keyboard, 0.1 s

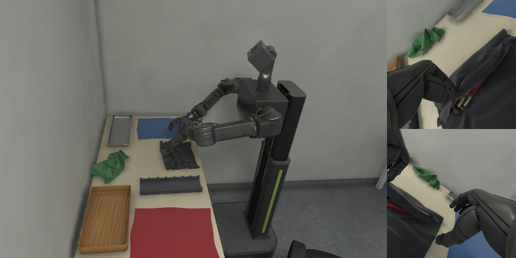R -37 979 1550, -36 90 -25, -89 -41 -20, 60, tips 13 3 105, 18 75 105, 3 76 105, -10 76 102, -23 75 92. L -39 1011 1376, 13 99 6, 98 -14 14, 0, tips 11 -32 105, 14 -43 105, 3 -40 106, -11 -38 102, -23 -40 92. Base. Camera 1069, 4 52 85, 100 -7 0

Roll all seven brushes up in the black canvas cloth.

L> d2 j1
